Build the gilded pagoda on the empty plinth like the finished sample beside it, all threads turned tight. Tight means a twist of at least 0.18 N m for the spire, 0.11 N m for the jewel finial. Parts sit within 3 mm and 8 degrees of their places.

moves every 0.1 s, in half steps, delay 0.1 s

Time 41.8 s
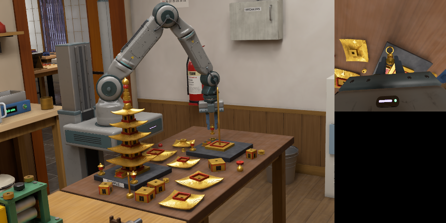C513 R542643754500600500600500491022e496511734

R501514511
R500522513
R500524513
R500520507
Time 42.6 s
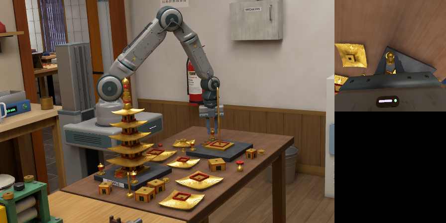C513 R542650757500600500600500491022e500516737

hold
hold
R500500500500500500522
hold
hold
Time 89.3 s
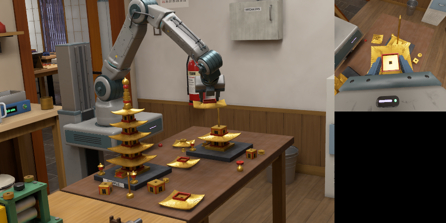C513 R537590696507571570600500490051e472502700

R539430610502554501500
R541456617500556500500
R542478613501554498500
R531494587501542498500
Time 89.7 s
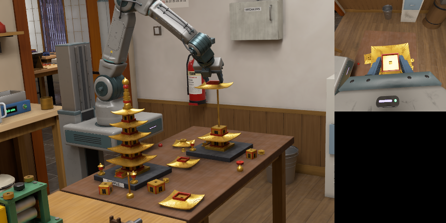C513 R545580720533571562588500453051e458492716

R519500555500528500500
R509502525500514500500
hold
hold
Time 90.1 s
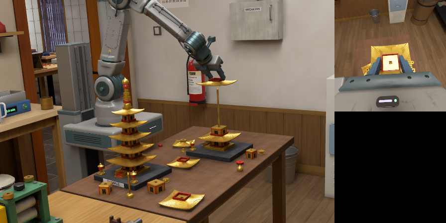C513 R548580728541571558581500442051e455490720

hold
R502504504
R505508506
R504512505
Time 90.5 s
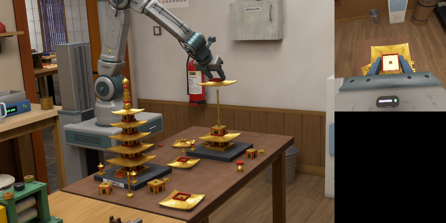C513 R548581728541571558581500442051e455490720

R502514501
R500522500
R500538500
R500564500
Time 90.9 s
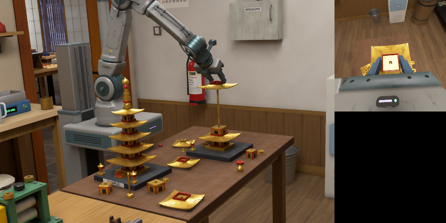C513 R549586728541571558581500442051e458491719

R498586499
R500600500
R498604499
R498606499
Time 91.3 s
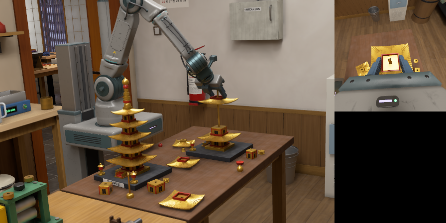C513 R549605728541570558581500442051e470497712

R498602499
R497588500
R497570500
R500548500
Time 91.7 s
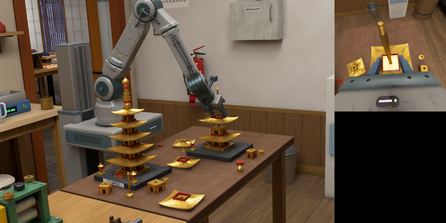C513 R549624728541570558581500442051e482506704

R500530500
R500514500
hold
R498502499499500502500
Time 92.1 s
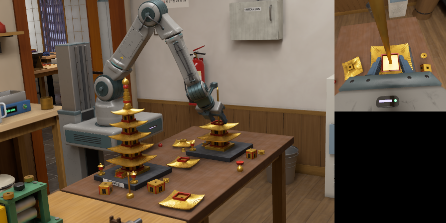C513 R549628728542570558581500442051e485508702

hold
hold
R500502500499500502517
hold
hold
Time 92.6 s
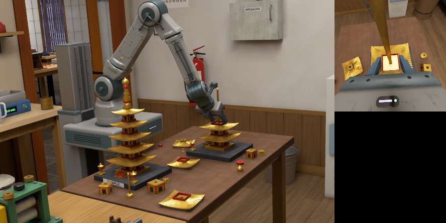C513 R549628728541570558581500442068e485508702

hold
hold
hold
R490488487
R481476473500498500500
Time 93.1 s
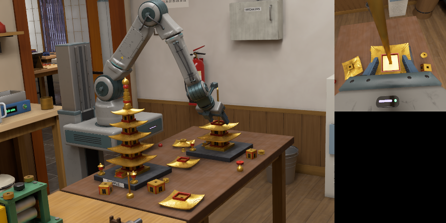C513 R548627728541571557581500442068e484507702

R467466454500492500500
R457468441500482500500
R449486428500458500500
R444510422502434501500e527534458
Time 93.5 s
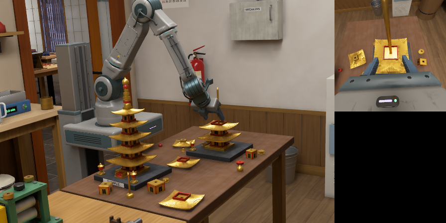C513 R540622716533571562589499454068e479505700

R442524418502422501500e544550453
R441526416502420501500
R439526415500420500500
R439526415500420500500
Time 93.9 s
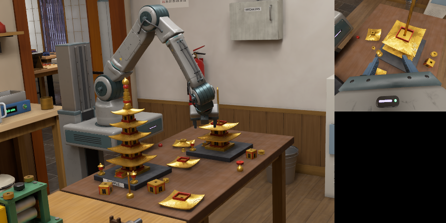C513 R527626699495571570600500508068e487515690

R441526416500420500500
R441524416499420502500
R442526415499420502500
R443526413500420500497
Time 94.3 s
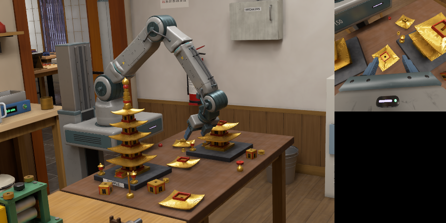C513 R515632681458571557580500560068e493525685

R443526413500420500500
R442524415500418500500
R445524414500418500500
R445526414500418500500
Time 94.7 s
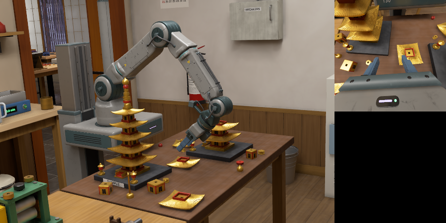C513 R503636663434571526536500593065e496528684

R446526413500420500500
R447526414500420500500
R447526414500418500500
R449526415500420500500
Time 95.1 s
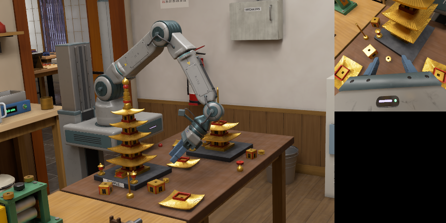C513 R492642645430571487481500598065e496527686

R453522423500426500500
R460520431501434498500
R467518447501444498500
R475516460501458498500
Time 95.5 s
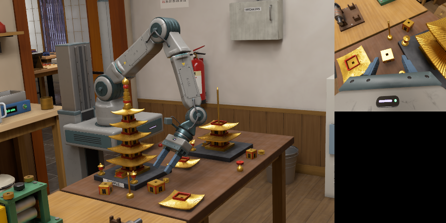C513 R483646630444571457439500579065e495525687

R486510479500476500500
hold
R500500500500498500500
hold
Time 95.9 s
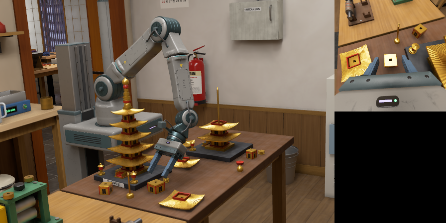C513 R481647627449571451431500572065e495525688

R500502500
R494510495
R489520489
R487532487
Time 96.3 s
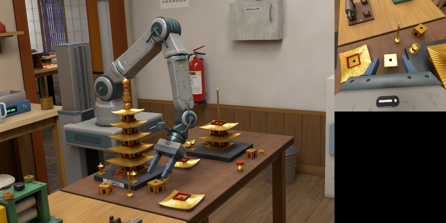C513 R480649626449571451431500572065e496526687

R492538491
R496536495
R498528499
R500516500
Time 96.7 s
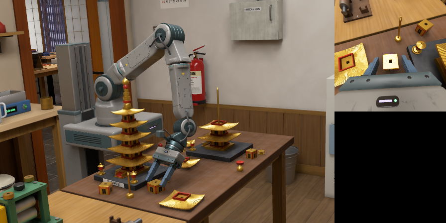C513 R479656624449571451431500572065e499532685

hold
hold
R500500500500500500486
hold
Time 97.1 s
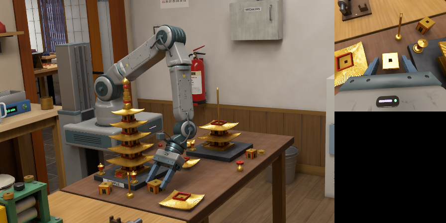C513 R479657624449571451431500572051e500533685

hold
hold
R500500500500500500460
R500500500500500500460
R500500500500500500490
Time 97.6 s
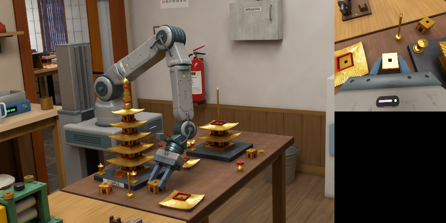C513 R479657624449571451431500572043e500533685

R500500500500500500490
R500500500500500500490
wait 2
R502482501
R505462506
R522442527
R545432550500498500500
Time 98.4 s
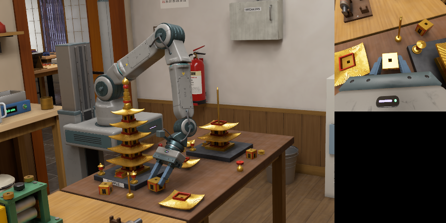C513 R480652625449571451431500572043e497527687

R565428570500496500500
R573430582500494500500
R578434585500494500500
R580436587
